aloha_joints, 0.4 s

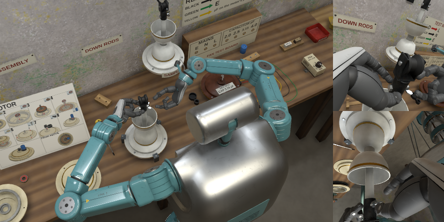R joints 76 32 -71 103 121 -58 168, 405 63 1152, 5 100 2, -56 5 -83, 12, tips 15 28 125, 15 65 125, 6 43 74. L joints 38 71 -33 133 82 -36 69, 409 139 1157, -7 -86 -51, -100 8 0, 11, tips 15 -28 124, 15 -66 125, 7 -42 72. Torso joints 370. Base. Camera -373 444 2452, 47 -26 -84, -46 -89 1
[0.665, 1.247, -0.571, 2.326, 1.428, -0.631, 1.197, 0.11, 0.015, -0.028, 0.124, 0.015, -0.066, 0.125, 0.007, -0.042, 0.072, 1.321, 0.555, -1.232, 1.795, 2.108, -1.017, 2.933, 0.12, 0.015, 0.028, 0.125, 0.015, 0.065, 0.125, 0.006, 0.043, 0.074, 0.370, 0.000, 0.000, 0.000]

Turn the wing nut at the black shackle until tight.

[0.651, 1.280, -0.558, 2.308, 1.498, -0.610, 1.135, 0.11, 0.015, -0.028, 0.124, 0.015, -0.065, 0.125, 0.007, -0.043, 0.073, 1.321, 0.555, -1.232, 1.795, 2.108, -1.017, 2.932, 0.12, 0.015, 0.028, 0.125, 0.015, 0.065, 0.125, 0.006, 0.043, 0.075, 0.370, 0.000, 0.000, 0.000]
